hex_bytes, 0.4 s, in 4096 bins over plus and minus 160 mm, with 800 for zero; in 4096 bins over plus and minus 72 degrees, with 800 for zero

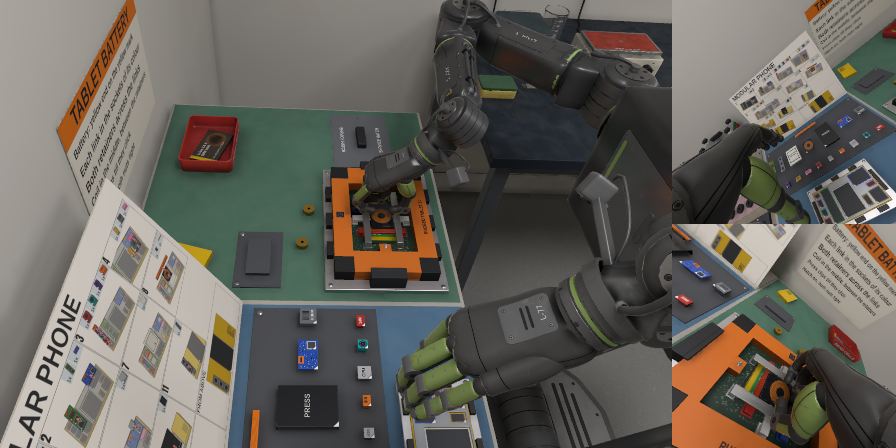R 128 684 678, 0 100 0, -100 0 -3, 11, tips 17 29 107, 17 65 108, 7 43 74, -10 40 65, -21 39 59. L 158 462 244, 0 100 0, 100 0 3, 96, tips 15 12 123, 21 -106 124, 4 -106 125, -13 -107 122, -28 -104 102. Base. Camera 710, 5 73 69, 100 -7 0

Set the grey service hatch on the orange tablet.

8067FA6AC800800800E30800800800800800800800800800800800800800800800800800800800800800000800800800800800800800800800800800800800800800800800800
